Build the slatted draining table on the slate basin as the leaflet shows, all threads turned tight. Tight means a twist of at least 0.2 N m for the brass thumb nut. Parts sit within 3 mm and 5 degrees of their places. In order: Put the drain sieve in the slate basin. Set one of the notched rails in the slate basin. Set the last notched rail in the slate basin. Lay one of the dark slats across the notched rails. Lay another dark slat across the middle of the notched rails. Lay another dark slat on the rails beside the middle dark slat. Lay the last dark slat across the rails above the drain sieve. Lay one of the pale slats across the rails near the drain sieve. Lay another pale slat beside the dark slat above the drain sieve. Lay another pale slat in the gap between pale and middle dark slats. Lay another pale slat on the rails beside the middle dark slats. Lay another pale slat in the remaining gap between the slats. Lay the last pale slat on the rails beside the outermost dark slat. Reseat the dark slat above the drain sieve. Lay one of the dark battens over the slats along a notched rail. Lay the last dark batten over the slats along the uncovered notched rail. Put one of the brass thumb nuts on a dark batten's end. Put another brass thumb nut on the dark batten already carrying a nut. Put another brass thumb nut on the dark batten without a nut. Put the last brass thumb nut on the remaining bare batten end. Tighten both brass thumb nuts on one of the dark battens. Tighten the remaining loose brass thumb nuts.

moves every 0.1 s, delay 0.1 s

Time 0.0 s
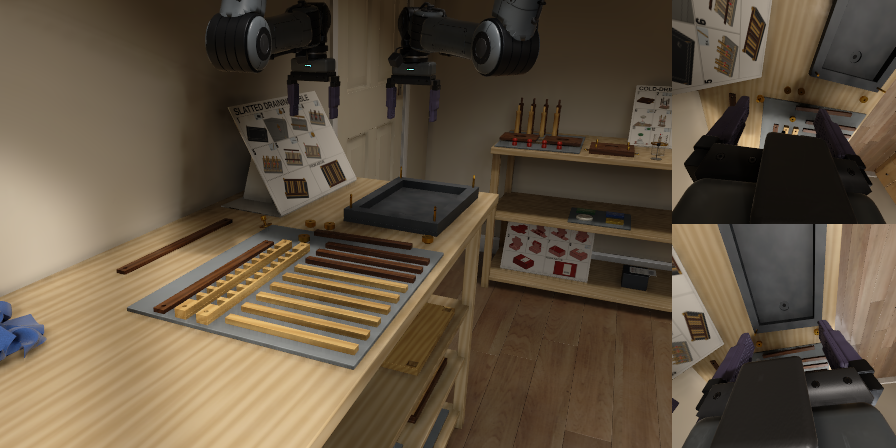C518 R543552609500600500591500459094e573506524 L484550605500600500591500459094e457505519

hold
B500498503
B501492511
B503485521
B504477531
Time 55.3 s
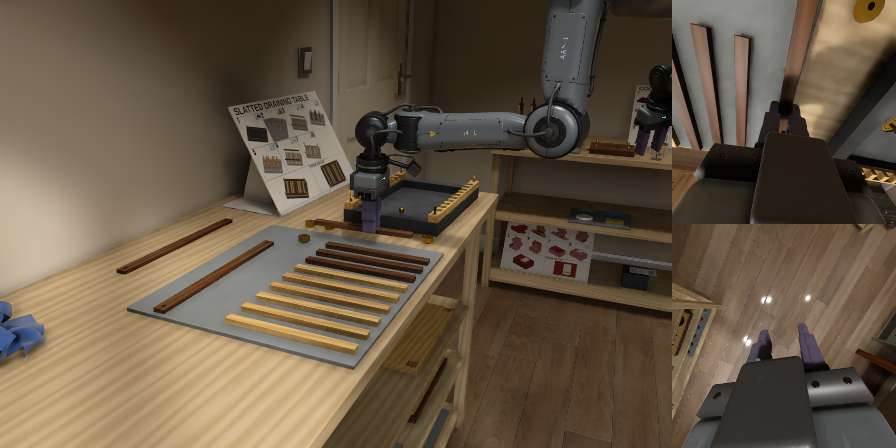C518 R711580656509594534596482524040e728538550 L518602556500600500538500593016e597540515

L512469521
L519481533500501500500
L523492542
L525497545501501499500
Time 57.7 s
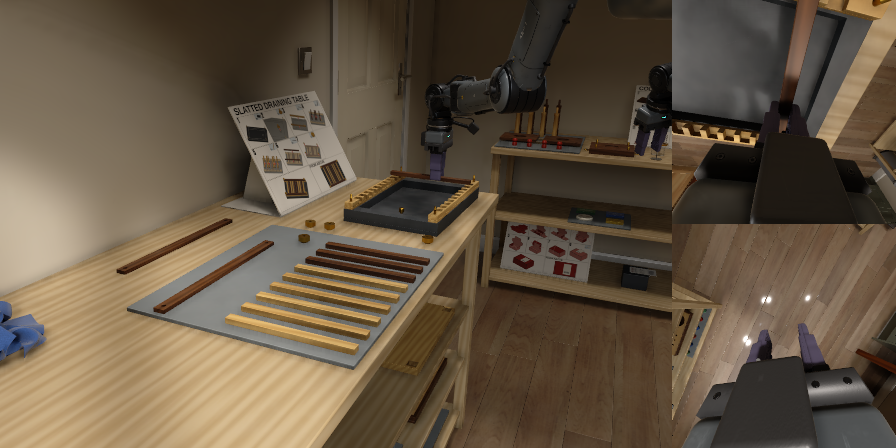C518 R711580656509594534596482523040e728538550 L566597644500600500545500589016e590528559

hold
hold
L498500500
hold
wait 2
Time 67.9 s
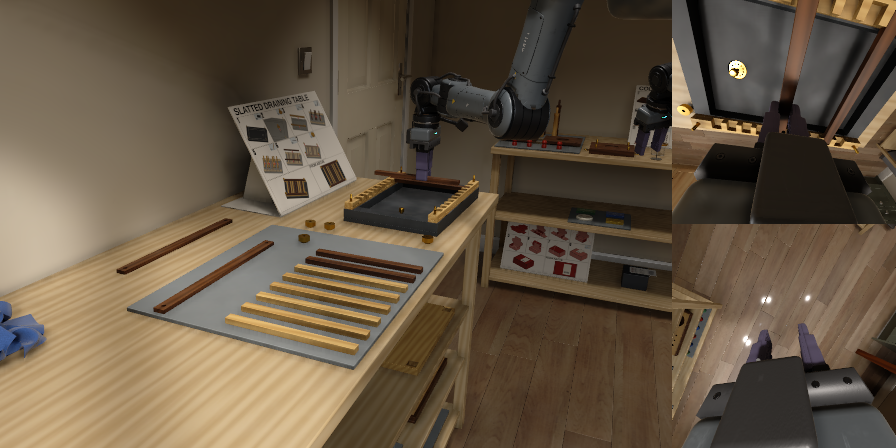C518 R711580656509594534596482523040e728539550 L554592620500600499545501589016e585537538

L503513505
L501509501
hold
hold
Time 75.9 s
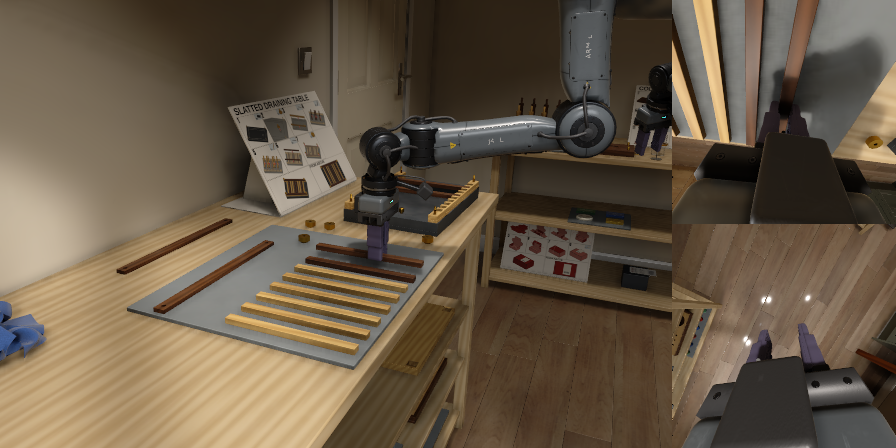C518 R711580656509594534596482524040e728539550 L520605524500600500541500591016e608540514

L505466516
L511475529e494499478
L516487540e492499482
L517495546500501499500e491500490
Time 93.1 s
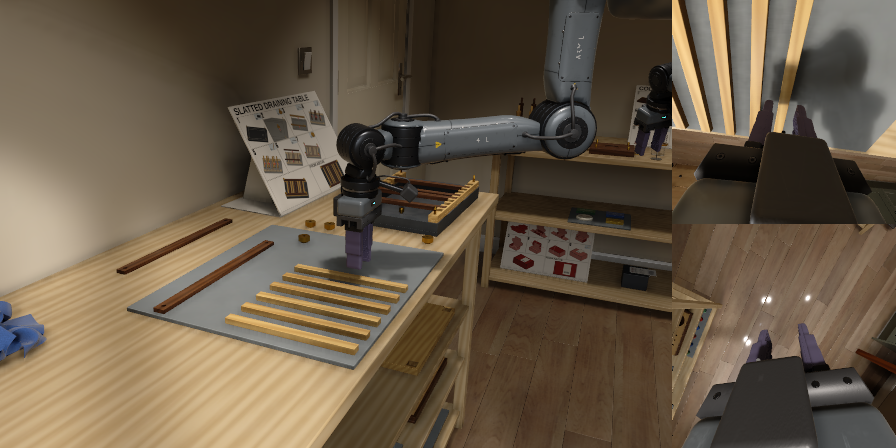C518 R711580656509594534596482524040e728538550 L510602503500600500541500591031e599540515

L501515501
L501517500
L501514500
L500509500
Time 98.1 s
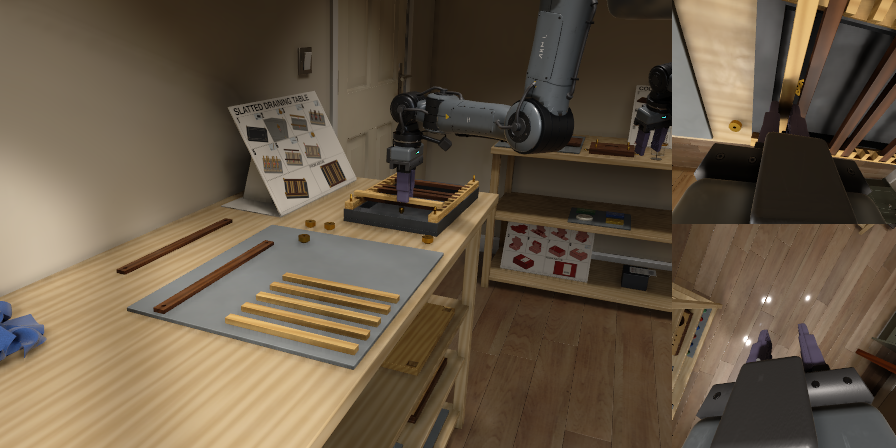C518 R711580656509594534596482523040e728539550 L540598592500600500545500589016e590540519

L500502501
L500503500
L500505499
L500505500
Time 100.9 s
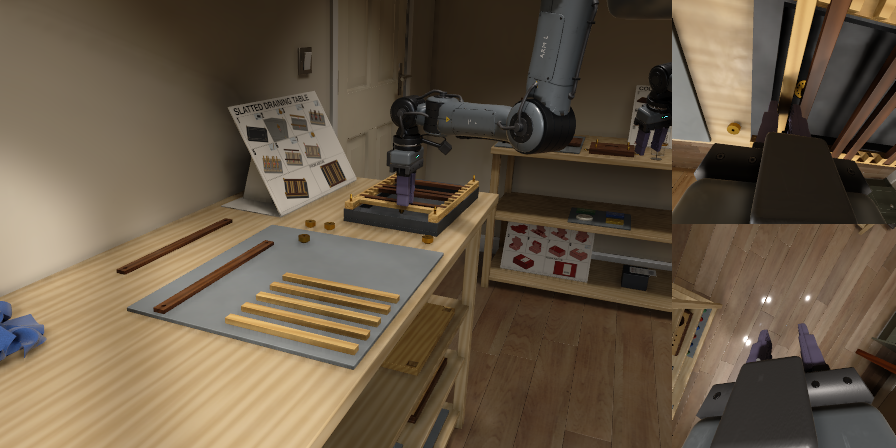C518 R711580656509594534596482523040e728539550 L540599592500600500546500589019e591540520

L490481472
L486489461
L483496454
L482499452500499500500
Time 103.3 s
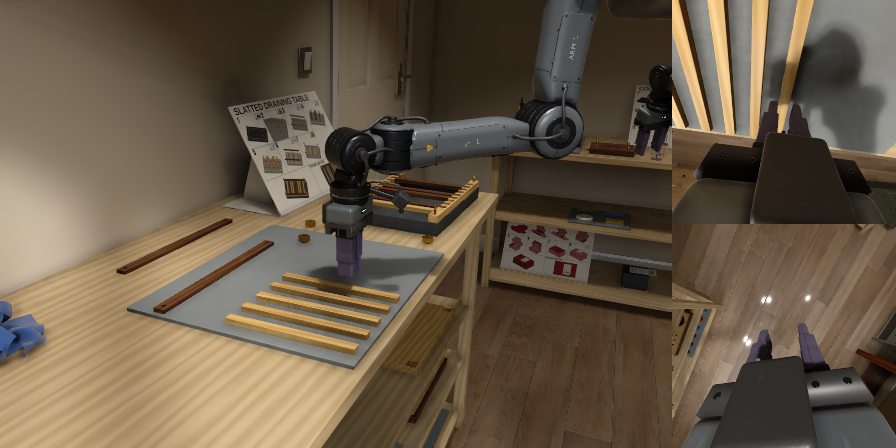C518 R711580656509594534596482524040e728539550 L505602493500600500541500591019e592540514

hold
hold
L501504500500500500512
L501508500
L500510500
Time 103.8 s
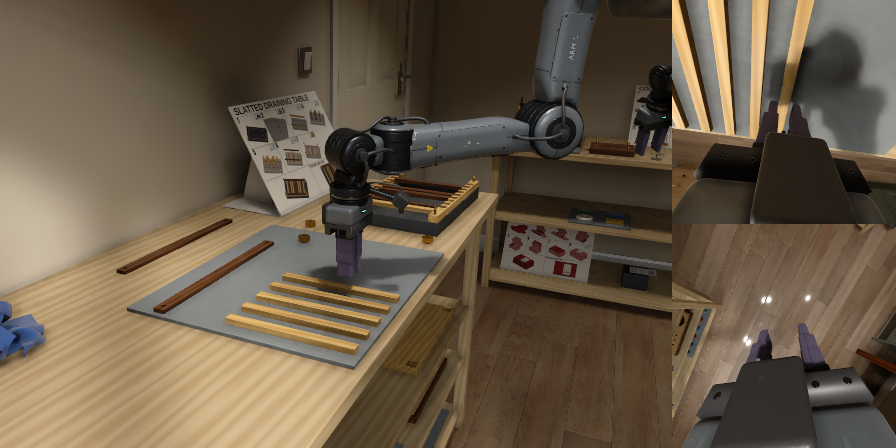C518 R711580656509594534596482524040e728539550 L505602493500600500541500591019e593540514

L500511501
L500512501
L500512500
L500509500
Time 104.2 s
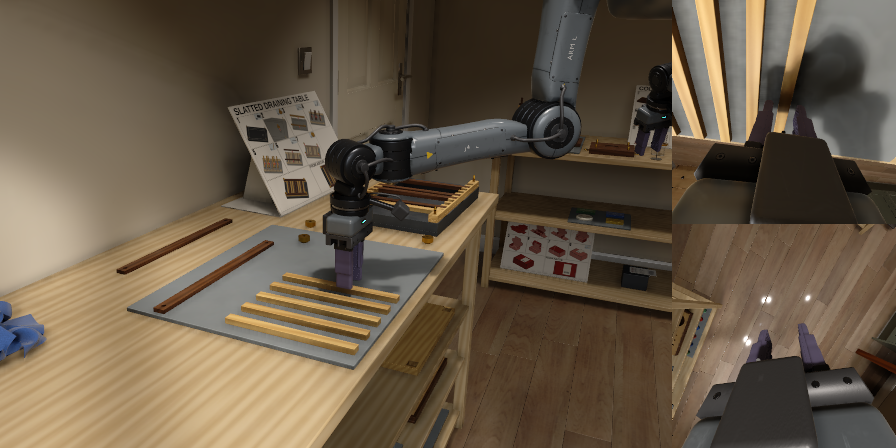C518 R711580656509594534596482524040e728539550 L506607493500600500541500591031e592540516

L500507500
L500504500
hold
hold
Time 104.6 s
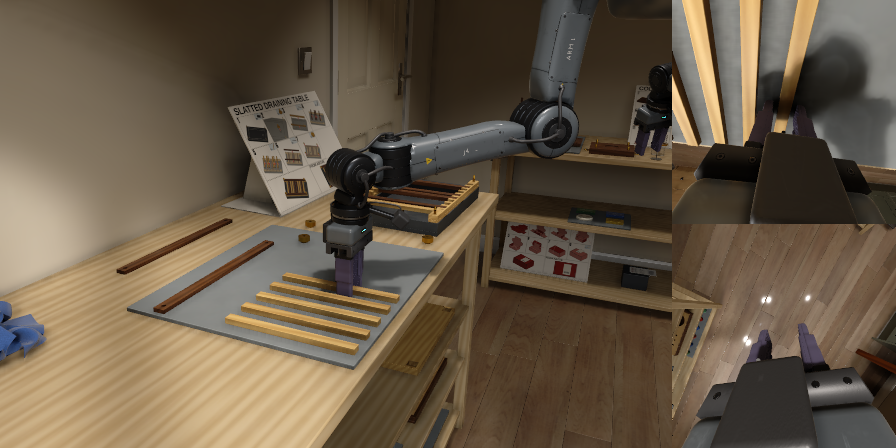C518 R711580656509594534596482523040e728539550 L506611493500600500541500591031e591540516

L500500500500500500481
hold
hold
hold
hold
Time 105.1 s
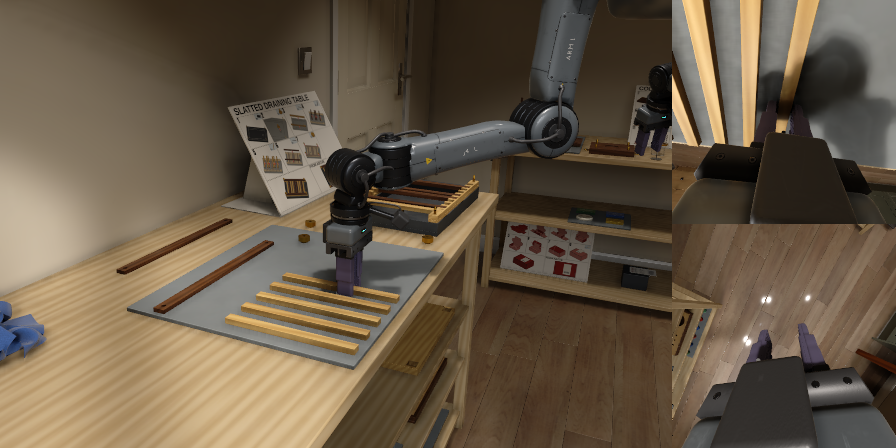C518 R711580656509594534596482524040e728539550 L506611493500600500541500591017e591540516

hold
L500499500500500500495
L500496500
L500490500
L500481499
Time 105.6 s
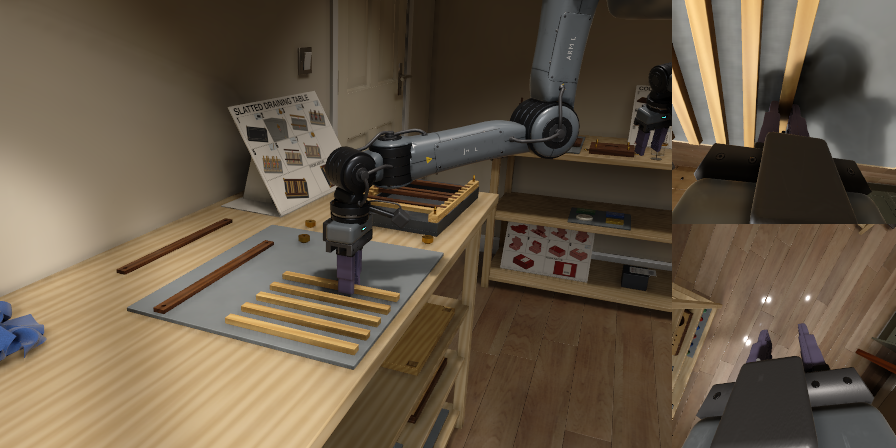C518 R711580656509594534596482523040e728539550 L506609493500600500541500591016e591540516

L500473500
L503467507
L506466515
L511475527
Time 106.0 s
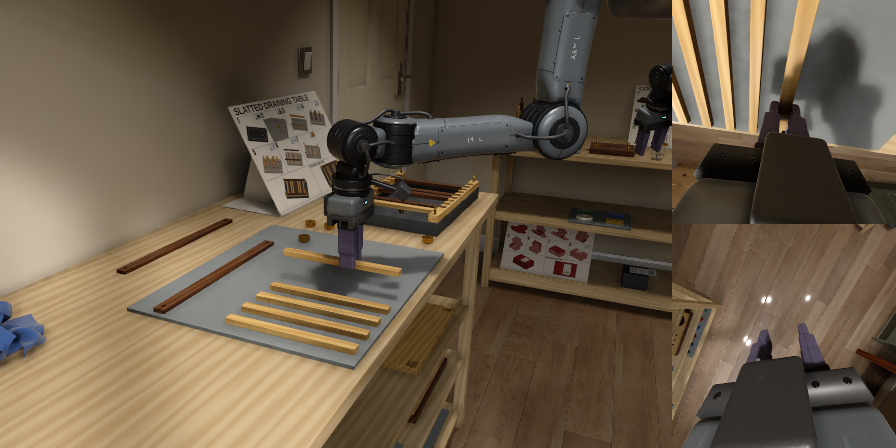C518 R711580656509594534596482524040e728539550 L506596495499600500541501591016e594540513

L514486538
L517495545501501499500
L518499547
L519500548
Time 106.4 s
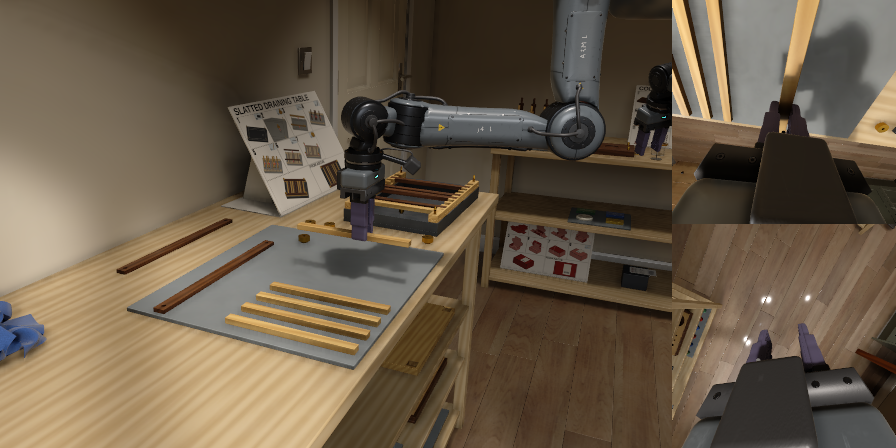C518 R711580656509594534596482523040e728539550 L512591512500600500542500591016e601540511

L519500548
L518500548500501500500e502499488
L517500548
L517499547
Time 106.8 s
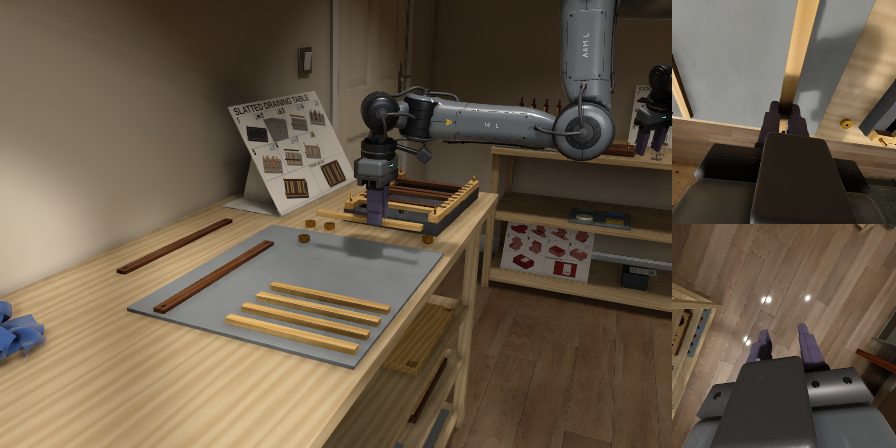C518 R711580656509594534596482523040e728539550 L520591533500600499542501591016e605540506

L518500548501501500500
L518500548
L518500548
L518499548
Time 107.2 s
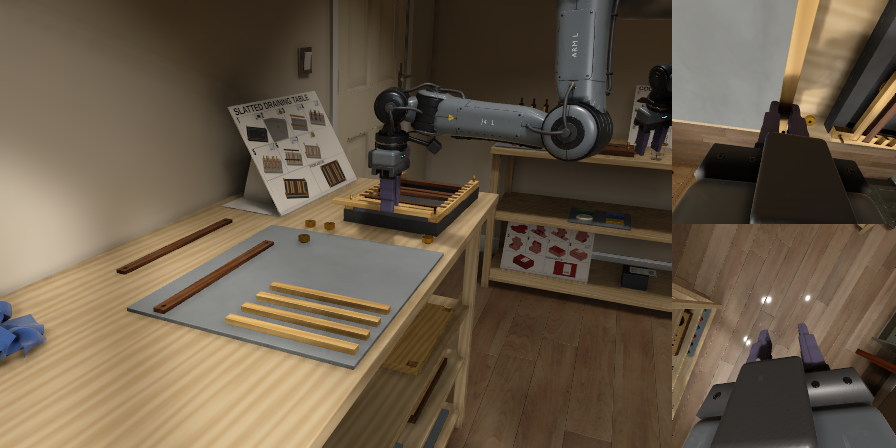C518 R711580656509594534596482523040e728539550 L528591555500600499543501590016e601540503

L518499548
L518500548501501499500
L518500548
L518499548500501500500
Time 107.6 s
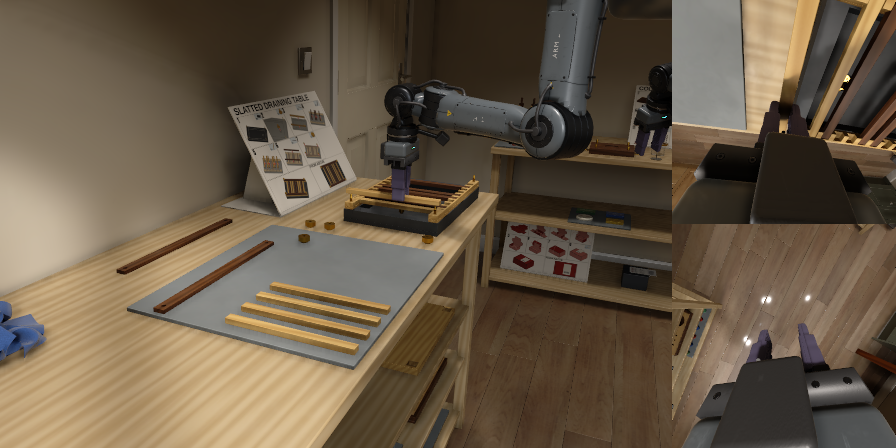C518 R711580656509594534596482523040e728539550 L536591576501600500544500590016e594540508

L518499547
L517500546
L516502543501501500500
L512508532
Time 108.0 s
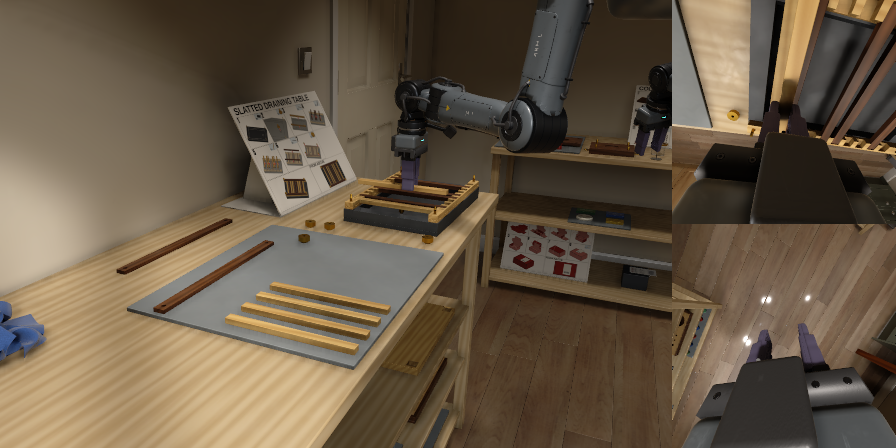C518 R711580656509594534596482523040e728539550 L543591597500600499545501589016e587540519

L509515520
L505515510
L501511503
L499506500
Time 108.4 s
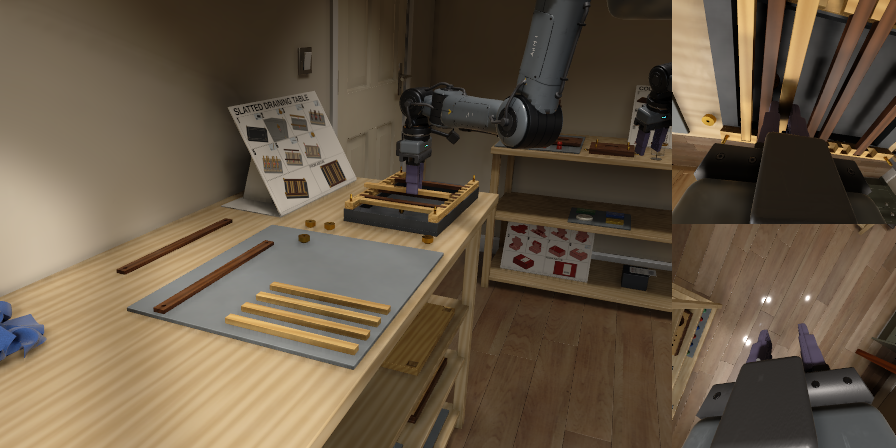C518 R711580656509594534596482523040e728539550 L546597605500600500545500589016e588539527

hold
hold
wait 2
L500500500500499500500
L500501500
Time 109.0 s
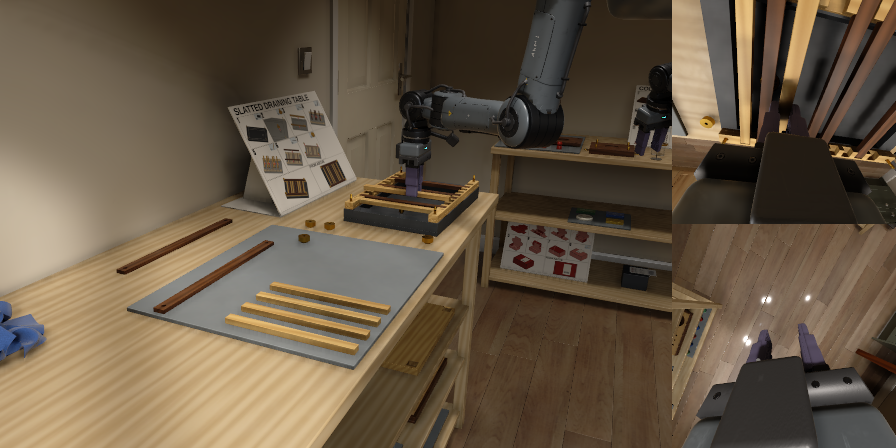C518 R711580656509594534596482523040e728539550 L546598605500600500545500589016e589539527

L501503501
L501504501500501500500
L500504500
L499504499
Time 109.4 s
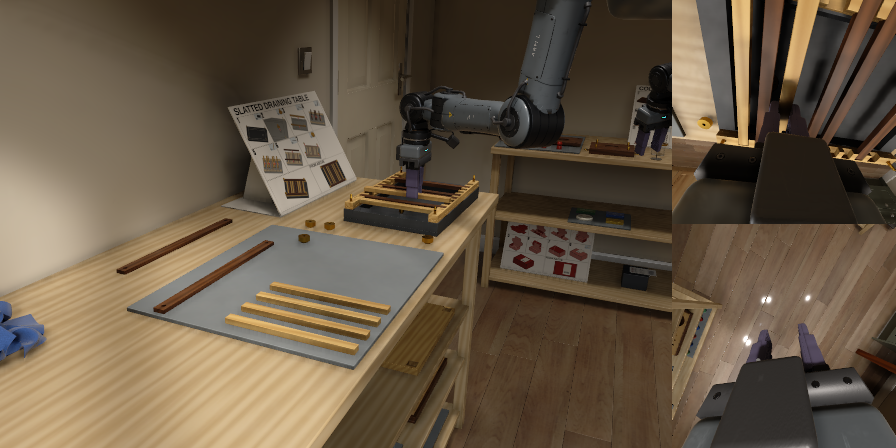C518 R711580656509594534596482523040e728539550 L546599605500600500545500589016e589539527

L500505500
L500506500
L500505500
L500503500
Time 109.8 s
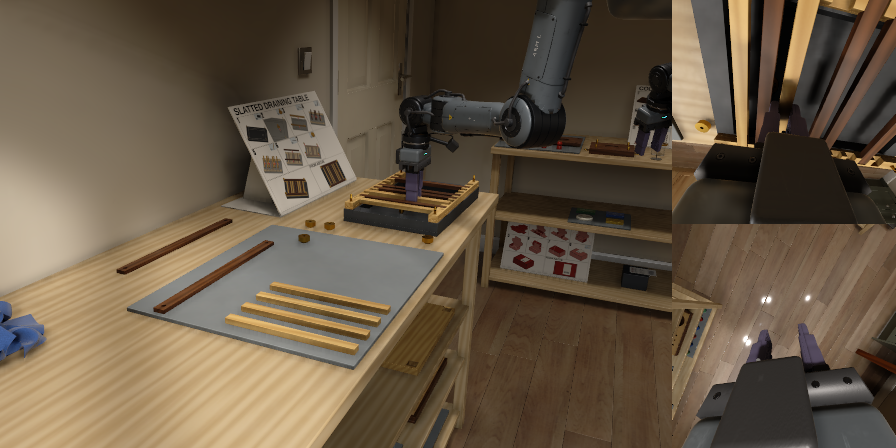C518 R711580656509594534596482523040e728539550 L546601605500600500545500589016e590539528

L500503500
L500503500
hold
hold
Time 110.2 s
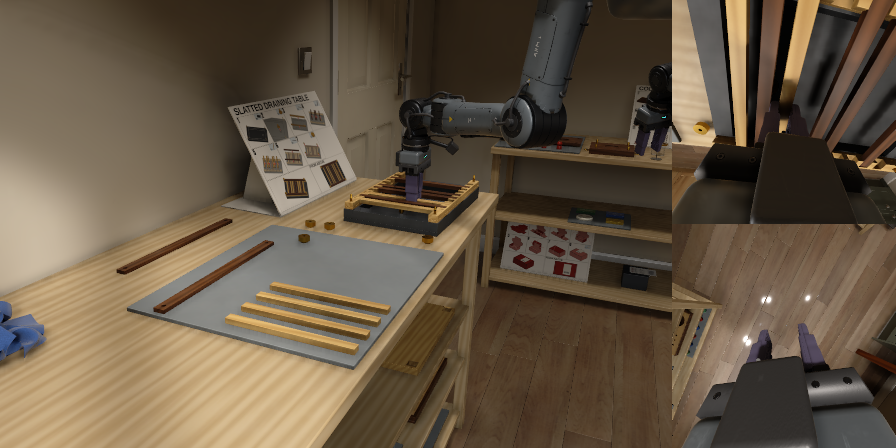C518 R711580656509594534596482524040e728539550 L546603605500600500545500589016e590539528

L500500500500500500510
L500500500500500500503
hold
L500496500
L500490499
L498482495
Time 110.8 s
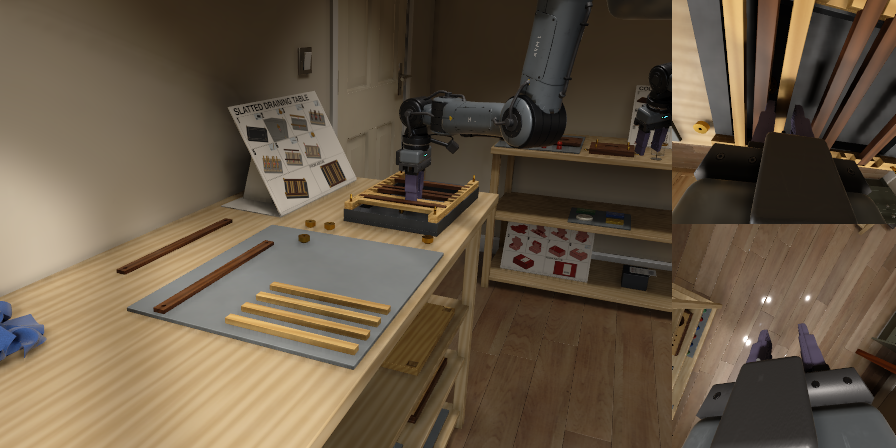C518 R711580656509594534596482523040e728539550 L546601605500600500545500589026e590539528

L495476489
L490479476
L486486464
L483494455500499500500
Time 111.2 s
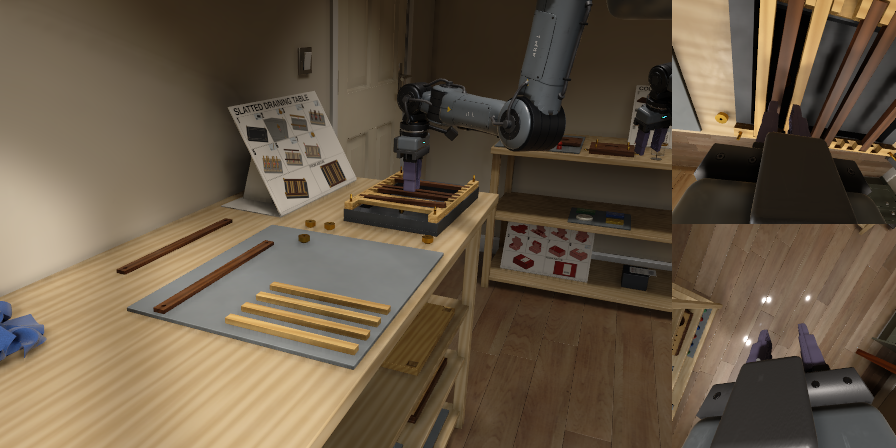C518 R711580656509594534596482524040e728539550 L543592598500600500545500589019e588540522

L481498452
L481500450
L480501450499499500500
L480501451
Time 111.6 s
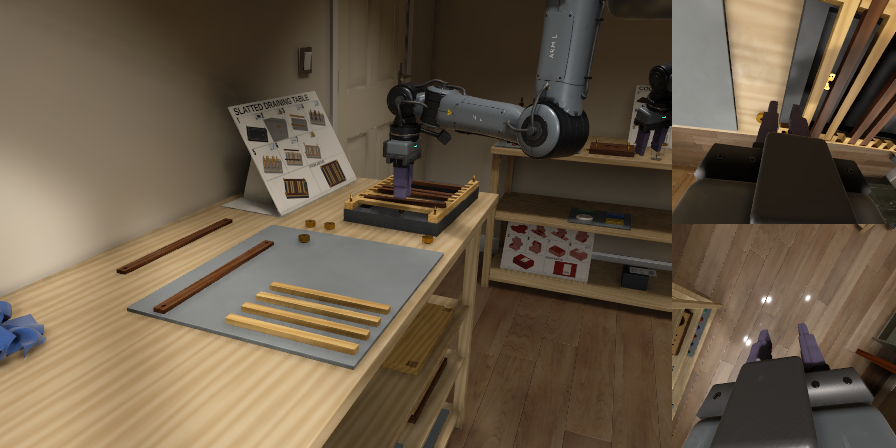C518 R711580656509594534596482524040e728539550 L536591576500600501544499590019e593540510

L480500451
L481500451
L481500451
L481501451500499500500
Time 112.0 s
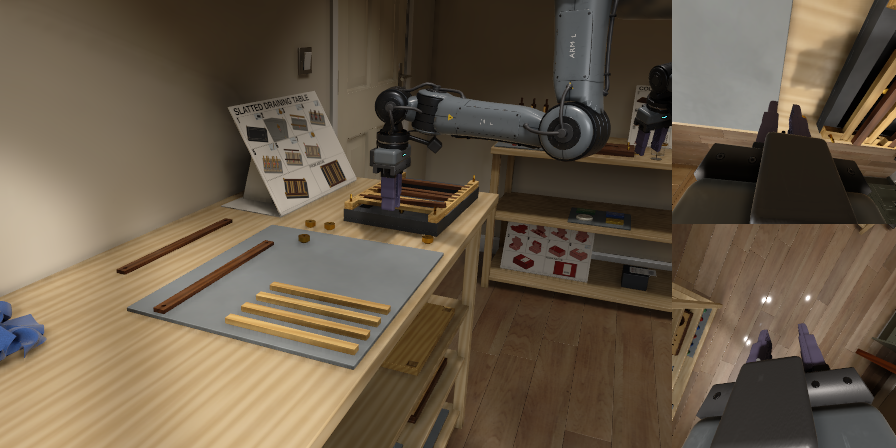C518 R711580656509594534596482524040e728539550 L527591554500600500544500590019e601540505

L480500451
L480500451499499500500
L480500451
L480500451
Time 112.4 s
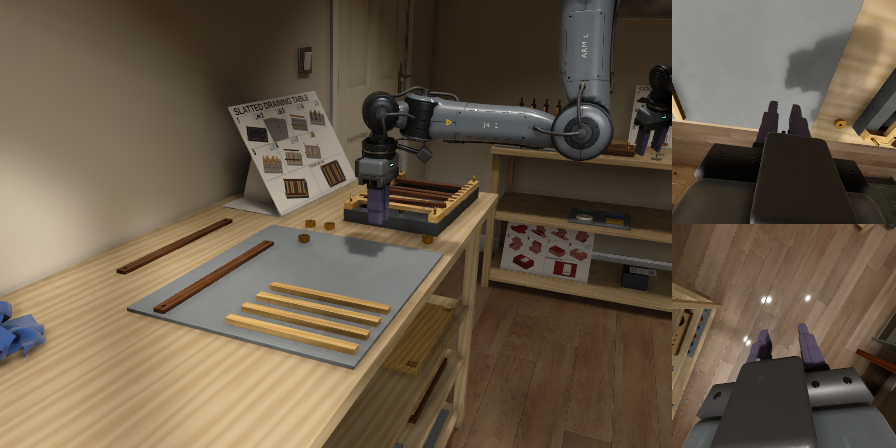C518 R711580656509594534596482524040e728539550 L519591532501600500543499590019e605540507

L481500451
L481500451
L480500451500499501500
L480500451
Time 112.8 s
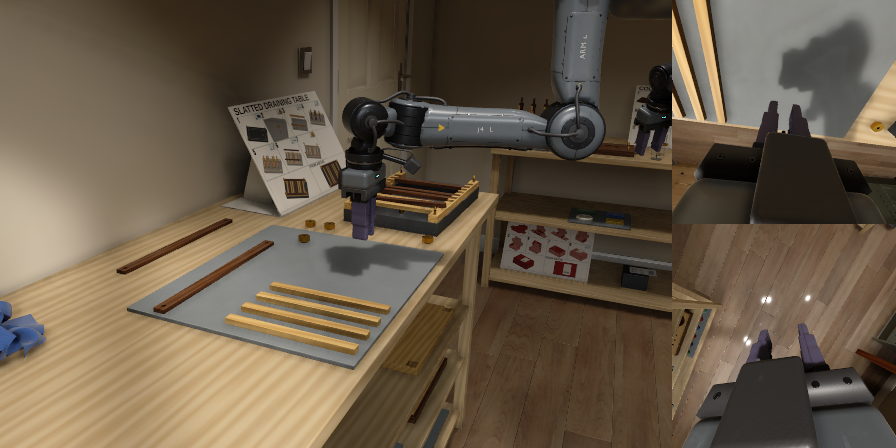C518 R711580656509594534596482524040e728539550 L511592510500600500542499591019e601540511

L480500452499499500500
L481502454
L483507459
L489516472
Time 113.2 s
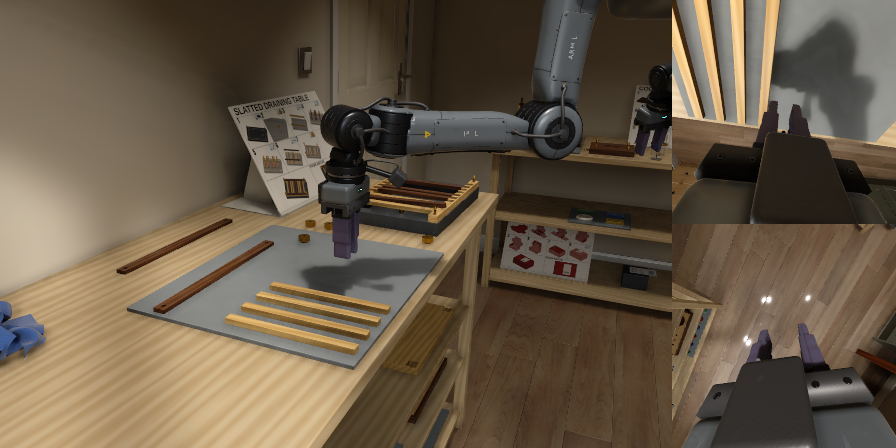C518 R711580656509594534596482524040e728539550 L503592488500600500541500591019e591540511

L494523484
L498521493
L499514498
L500506501
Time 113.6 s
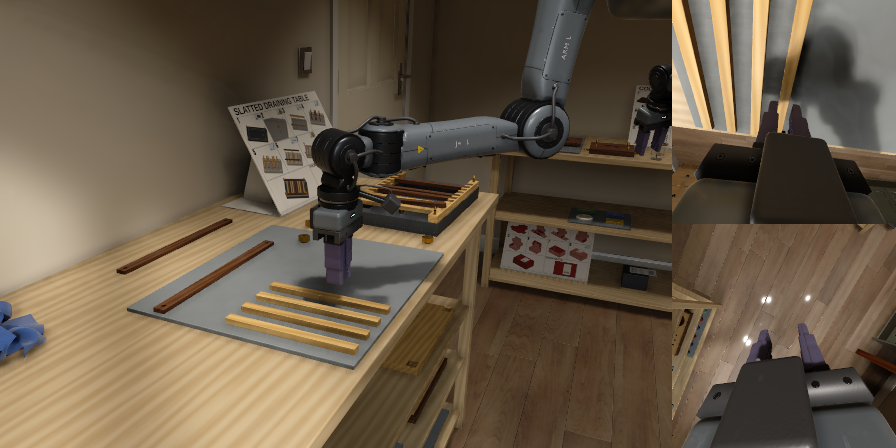C518 R711580656509594534596482524040e728539550 L501601482500600500541500591019e585540512

hold
hold
L500500500
L500501500500500500512
L500504500
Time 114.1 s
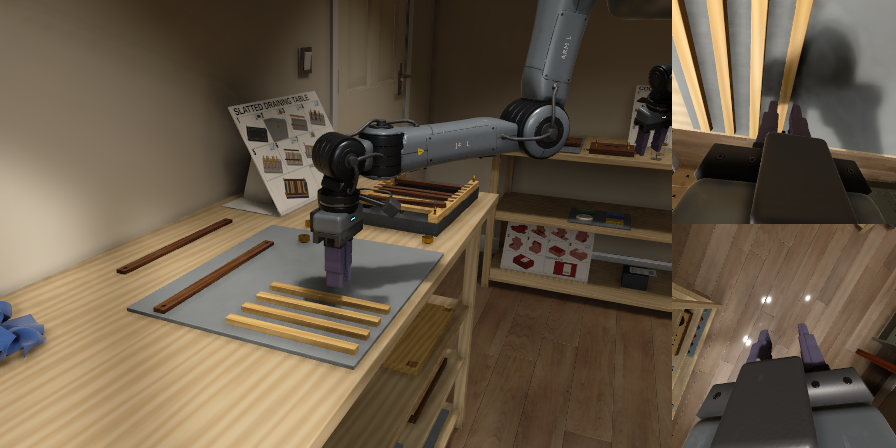C518 R711580656509594534596482524040e728539550 L501602482500600500541500591019e586540512

L500507500
L500509500
L500511500
L500512500
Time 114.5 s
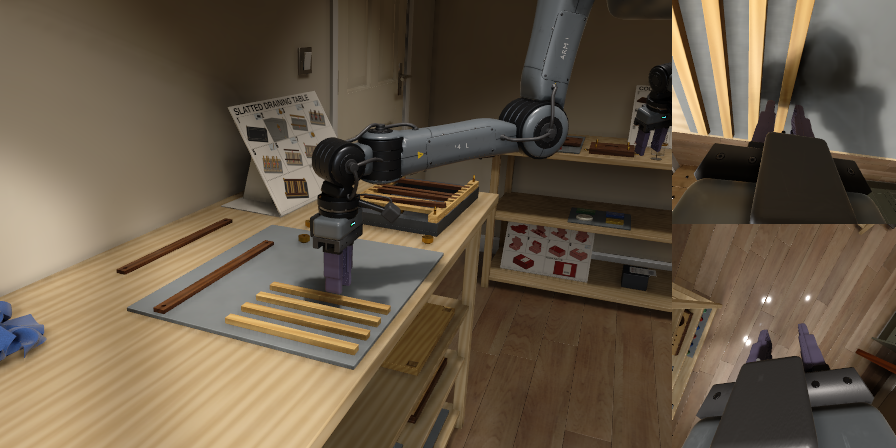C518 R711580656509594534596482524040e728539550 L501605482500600500541500591031e585540512

L500512500
L500509500
L500506500
L500503500
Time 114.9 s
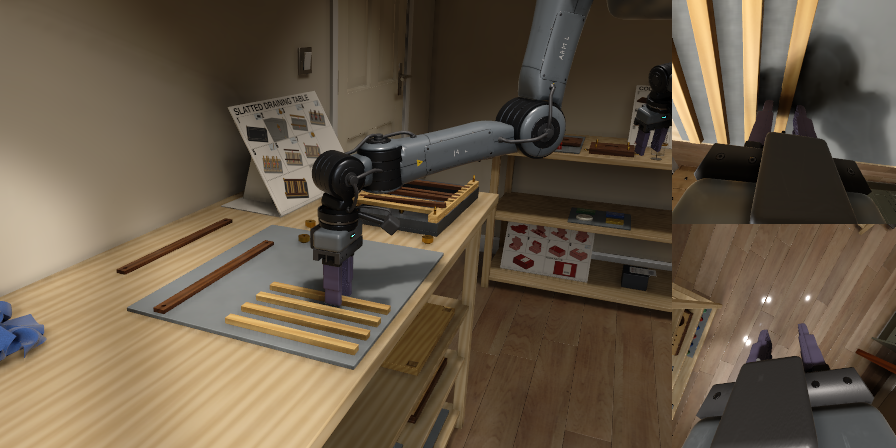C518 R711580656509594534596482524040e728539550 L501610482500600500541500591031e584540513

hold
hold
L500500500500499500481
hold
L500500500500500500500
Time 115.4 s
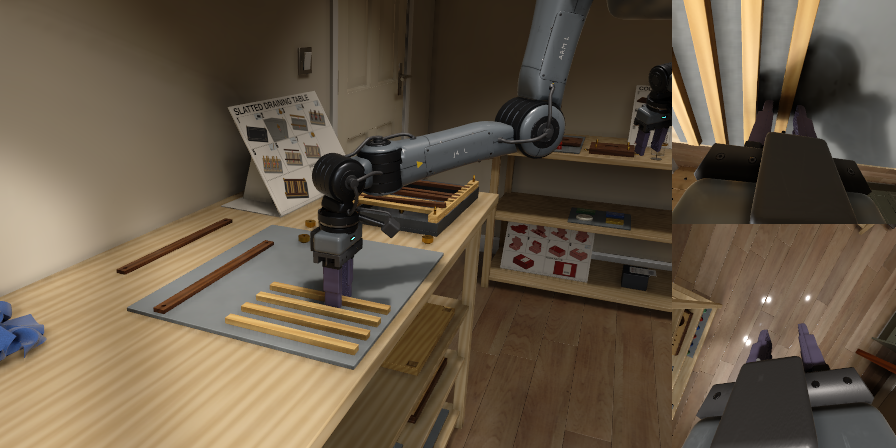C518 R711580656509594534596482524040e728539550 L501610482500600500541500591031e584540513

hold
hold
hold
hold
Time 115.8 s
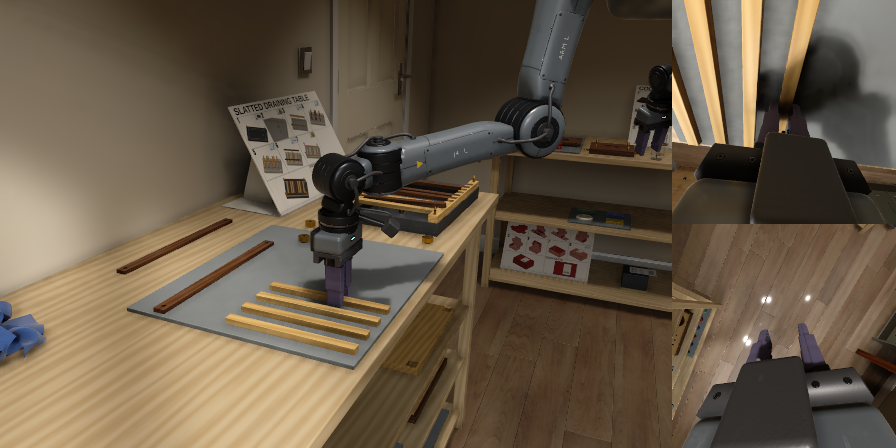C518 R711580656509594534596482524040e728539550 L501610482500600500541500591016e584540513

hold
L500499500500500500495
L500496500
L500490500
L500481500
L500473501
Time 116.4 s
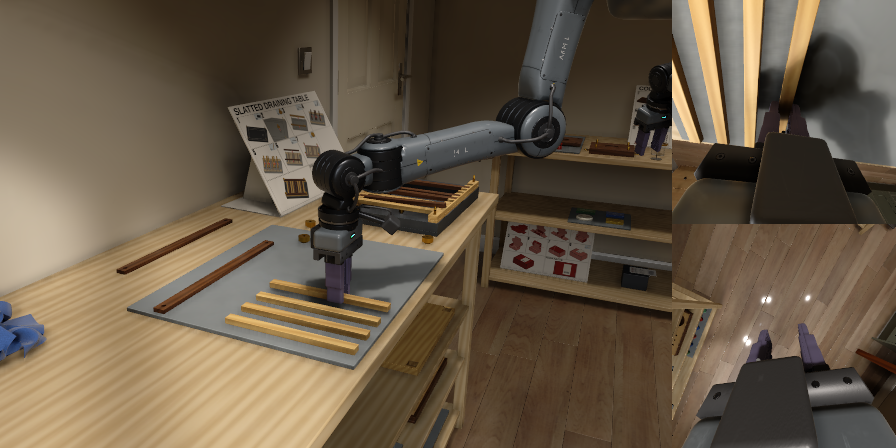C518 R711580656509594534596482523040e728539550 L501608482500600500541500591016e585540513

L503466507500500500500
L506465516500500501500
L512475530
L517488541
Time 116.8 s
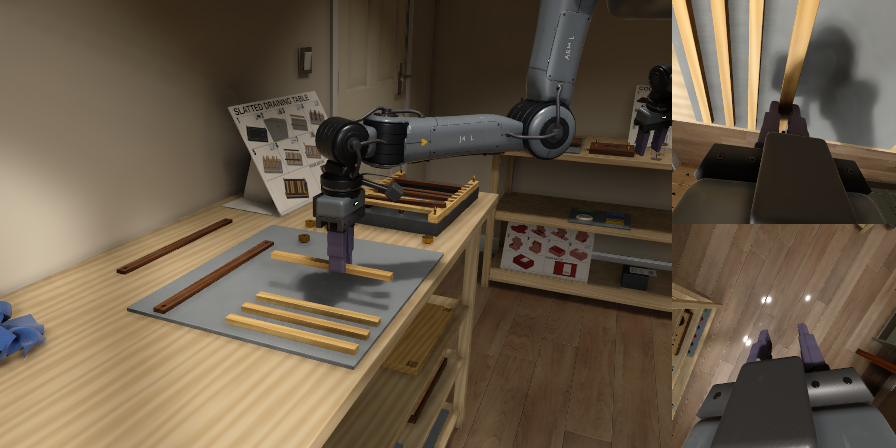C518 R711580656509594534596482524040e728539550 L502594486499600499541501591016e589540511

L519496548500501500500e524500497
L519499549e522499496
L520500550501501500500e519499496
L520500550e515499495
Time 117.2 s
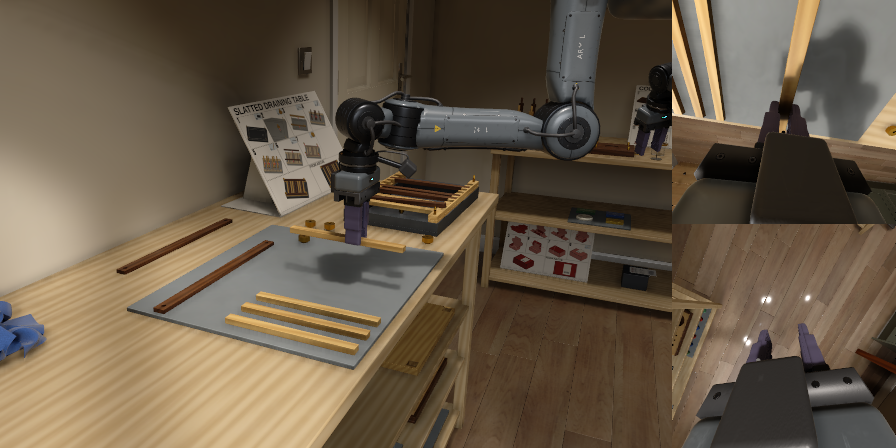C518 R711580656509594534596482523040e728539550 L510591506498600499541502591016e600540510

L520500550
L519500549501501499500
L519500549
L519500550
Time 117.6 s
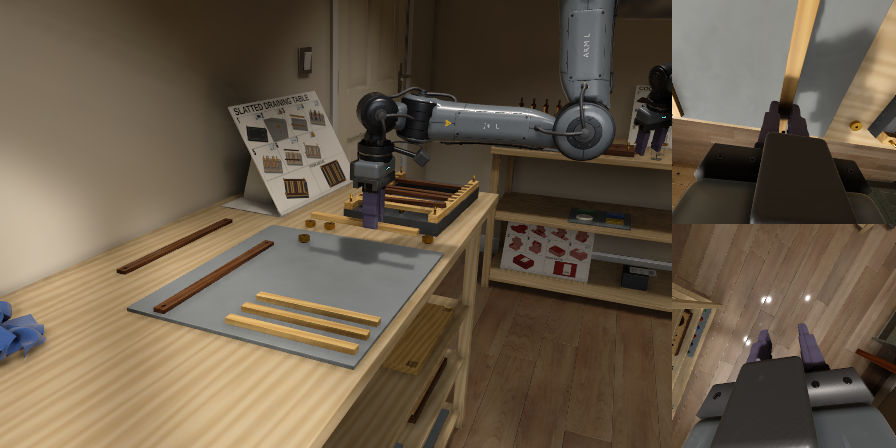C518 R711580656509594534596482523040e728539550 L518591528499600500542501591016e605540507

L520500550
L520500550
L519499550501501500500
L518500549
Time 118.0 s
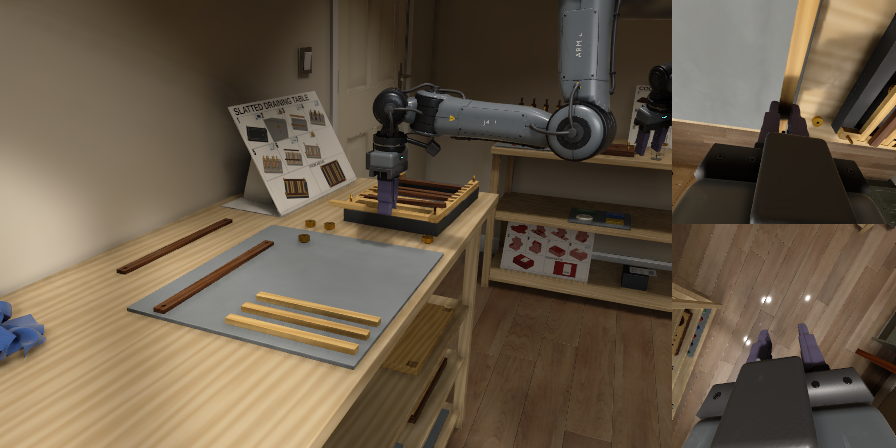C518 R711580656509594534596482523040e728539550 L527591550499600500543500590016e602539503

L519500550
L519499551
L519499550501501499500
L519500549
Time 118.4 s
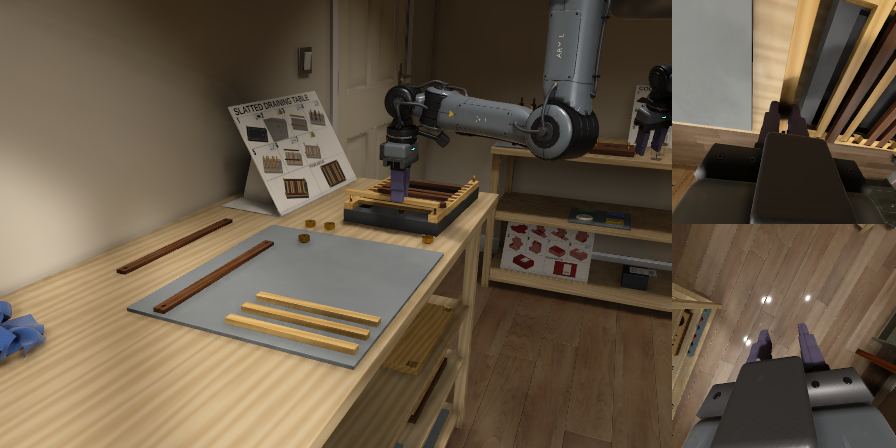C518 R711580656509594534596482523040e728539550 L535591573499600500543500590016e594540506

L520500550500501499500
L520500549
L519499548
L518501545500501500500
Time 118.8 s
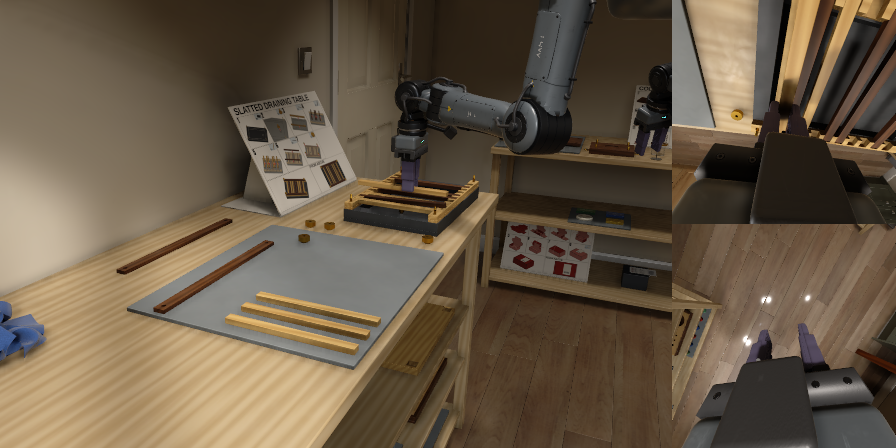C518 R711580656509594534596482523040e728539550 L543591595500600500544500590016e588540518

L514508535
L510514523
L505515511
L502512504
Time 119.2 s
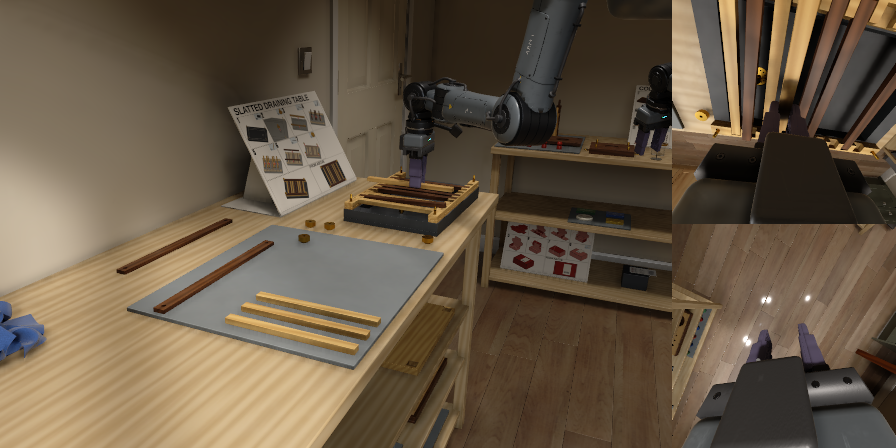C518 R711580656509594534596482523040e728539550 L549594611500600500545500589016e587539530

L500506501
hold
L499500499
hold
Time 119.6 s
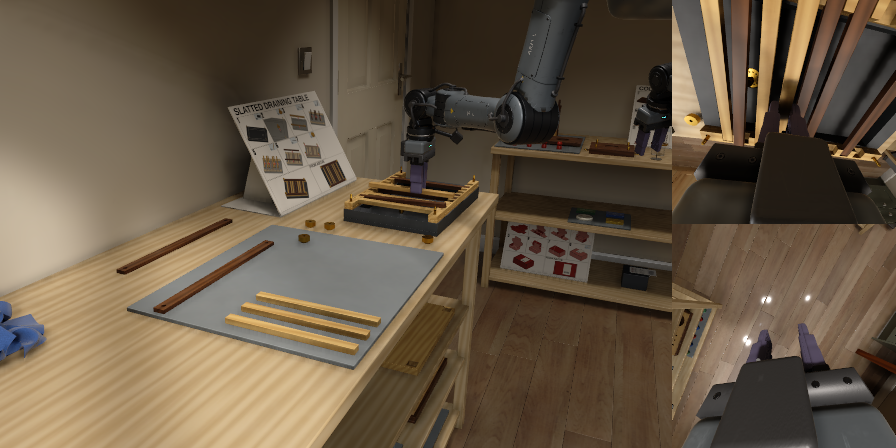C518 R711580656509594534596482523040e728539550 L550597612500600500545500589016e588539532

hold
L500501500
L499501499
L499502499
